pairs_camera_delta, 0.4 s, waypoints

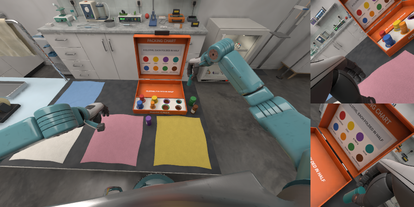R 210 -163 612, 0 61 79, -24 -77 59, 15, tips 15 29 124, 21 58 125, 3 60 126. L -233 77 474, 0 61 79, 7 79 -61, 50, tips 15 -14 124, 21 -79 125, 4 -79 125. Base. Head -8 52. Camera 524, 0 -62 -79

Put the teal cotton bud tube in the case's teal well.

R: position x=-43 y=+53 z=-40 rotation rx=-0.3 ry=-5.7 rz=-7.5 grip=-15 thumb thumb_x=+0 thumb_y=+13 thumb_z=-3 index index_x=+0 index_y=-7 index_z=-2 middle middle_x=+1 middle_y=-5 middle_z=-2 | L: position x=+0 y=+0 z=+0 grip=+1 thumb thumb_x=+0 thumb_y=-1 thumb_z=+0 index index_x=-1 index_y=+0 index_z=+0 middle middle_x=+0 middle_y=+0 middle_z=+0 | base forward=+0 left=+0 turn_left=+0.0
